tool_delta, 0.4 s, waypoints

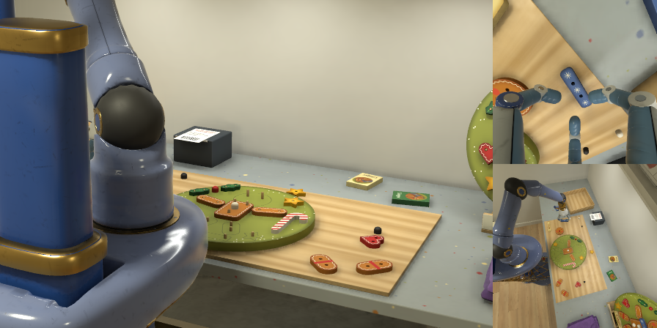R -310 601 1792, 0 100 0, 12 0 99, 44, tips 0 -30 132, 26 15 132, -26 15 132. Base. Camera 650, 0 30 95, 100 -2 0

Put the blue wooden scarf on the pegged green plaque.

R501498541499500500499t500500500i499500500m500500500 B500500500
